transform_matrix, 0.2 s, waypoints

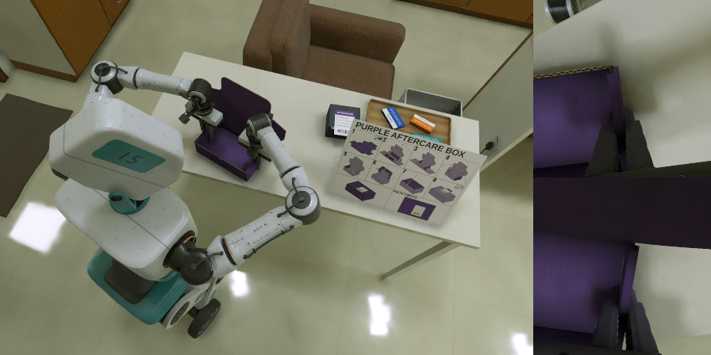R 475 -114 20, 0 1 -100, 6 -100 -1, 9. L 462 106 25, 0 -1 -100, -7 100 -1, 9. Base. Camera -35 -457 1165, 38 22 -90, 59 -81 5
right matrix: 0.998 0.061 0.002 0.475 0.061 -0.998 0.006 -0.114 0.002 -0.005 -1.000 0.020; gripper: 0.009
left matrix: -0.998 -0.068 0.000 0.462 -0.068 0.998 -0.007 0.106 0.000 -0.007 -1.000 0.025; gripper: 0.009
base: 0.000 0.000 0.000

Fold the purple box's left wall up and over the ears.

right matrix: 0.998 0.060 0.002 0.475 0.060 -0.998 0.003 -0.114 0.002 -0.003 -1.000 0.020; gripper: 0.000
left matrix: -0.998 -0.070 0.000 0.462 -0.070 0.998 0.000 0.106 0.000 0.000 -1.000 0.025; gripper: 0.000
